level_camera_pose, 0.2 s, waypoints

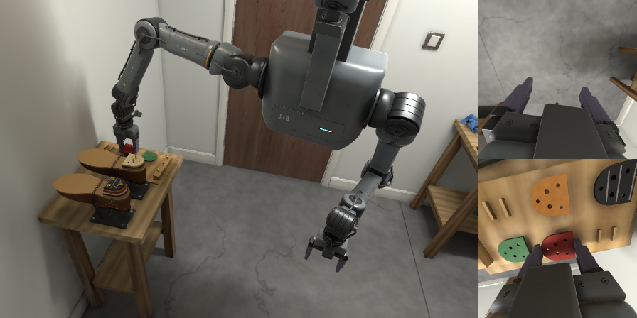R -405 969 1148, 0 100 0, -97 0 25, 63. L 364 936 601, 0 100 0, -92 0 39, 94. Base. Camera 1014, 6 65 76, 100 -9 0
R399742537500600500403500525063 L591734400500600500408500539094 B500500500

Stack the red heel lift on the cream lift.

R401733532500600500403500524053
